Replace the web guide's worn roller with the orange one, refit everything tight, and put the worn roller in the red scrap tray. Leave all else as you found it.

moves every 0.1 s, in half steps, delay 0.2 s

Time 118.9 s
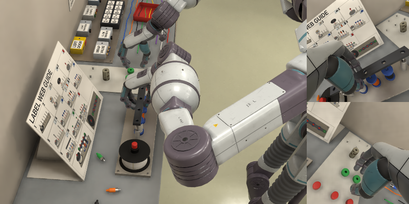C542 R486785634500600500400500509040t522528653i534588655m509589654e584688713 L492769557501600501600499492021t522464653i530424654m506423654e526705438

L500510500
L499510502
L500510500
L500510500
L501510498
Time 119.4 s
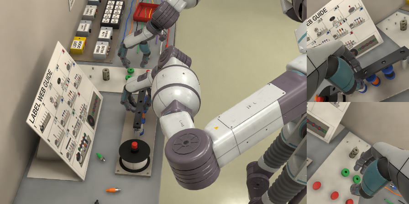C542 R486785634500600500400500509040t522528653i534588655m509589654e584688713 L492772556501600502600499492021t522464653i530424654m506423654e527707437

L500510500
L500512500
L500512500
L500512500
L500510500
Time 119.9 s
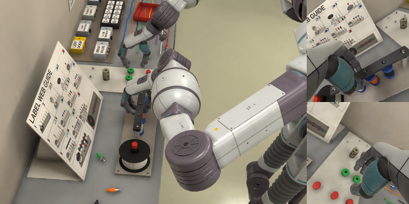C542 R486785634500600500400500509040t522528653i534588655m509589654e584688713 L492775556501600502600499492021t522464653i531424654m506423654e527709438

L500510500
L501508498t504479494i499514495
L500506500
hold
hold
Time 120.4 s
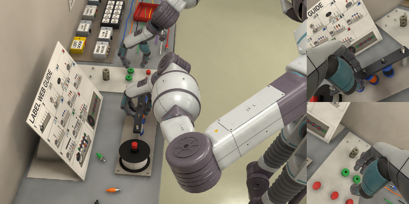C542 R486785634500600500400500509040t522528653i534588655m509589654e584688713 L492778556501600502600500492021t522464653i530424654m506423654e528711438

L500500500
hold
L500500500
hold
hold
